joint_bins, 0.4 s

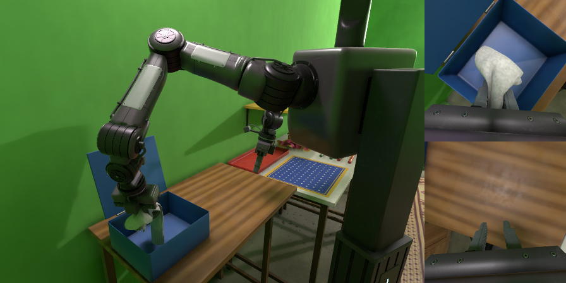R joints 92 11 -109 113 -58 -11 -35, 331 76 955, 5 25 -97, 70 -70 -14, 30. L joints 118 43 111 105 67 9 -86, 206 560 950, 30 -19 -94, -53 -85 0, 21. Torso joints 815. Base. Camera -412 636 1372, 86 -41 -31, -43 -90 -1

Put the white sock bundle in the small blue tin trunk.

128 127 128 128 128 128 129 69 120 123 151 135 113 116 127 46 128 128 128 128
